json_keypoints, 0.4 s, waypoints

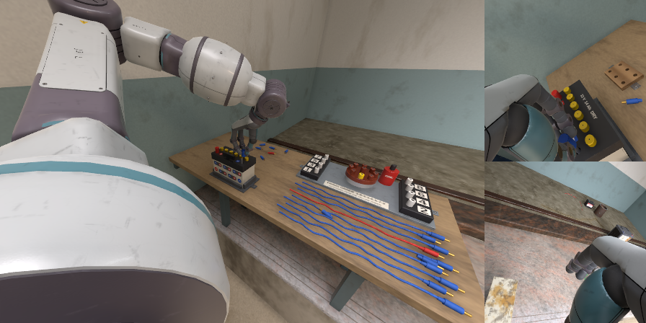R 804 -215 360, 0 0 -100, 100 -1 0, 119, tips 21 -14 152, 30 130 154, 6 130 155. L 404 645 187, 0 3 -100, 50 -87 -3, 6, tips 21 -45 153, 34 -71 154, 9 -72 154. Base. Head 70 31. Camera 191 84 497, 29 80 -52, 94 -34 0
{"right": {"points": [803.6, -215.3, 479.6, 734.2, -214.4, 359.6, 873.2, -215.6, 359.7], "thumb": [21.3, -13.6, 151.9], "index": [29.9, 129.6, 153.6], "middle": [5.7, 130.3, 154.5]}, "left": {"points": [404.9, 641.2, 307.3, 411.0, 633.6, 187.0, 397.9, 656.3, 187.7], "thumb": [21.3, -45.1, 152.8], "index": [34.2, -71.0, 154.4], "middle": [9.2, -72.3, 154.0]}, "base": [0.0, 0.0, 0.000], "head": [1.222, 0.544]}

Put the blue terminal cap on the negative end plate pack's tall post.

{"right": {"points": [804.7, -215.2, 479.1, 735.2, -214.4, 359.1, 874.2, -215.6, 359.0]}, "left": {"points": [398.9, 647.0, 306.3, 403.0, 641.9, 186.1, 392.7, 659.0, 186.7], "thumb": [23.9, -62.2, 147.3], "index": [32.1, -61.7, 150.9], "middle": [8.6, -64.2, 150.6]}, "base": [0.1, -0.1, 0.000]}
